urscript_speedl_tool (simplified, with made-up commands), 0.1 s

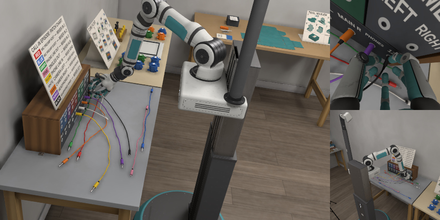R -260 1101 1784, -70 71 6, 30 22 93, 38, tips 0 -27 147, 26 -8 147, 16 22 147, -16 22 146, -26 -8 147. Camera 1169, 7 55 83, 99 -13 0

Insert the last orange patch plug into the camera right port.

speedl(in_tool([0.006, -0.033, -0.101, 0.06, 0.01, -0.07]), a=5)
rq_move(193)
set_thumb([0.000, 0.000, 0.000])
set_index([0.000, 0.000, 0.000])
set_middle([0.000, 0.000, 0.000])
set_ring([0.000, 0.000, 0.000])
set_little([0.000, 0.000, 0.000])
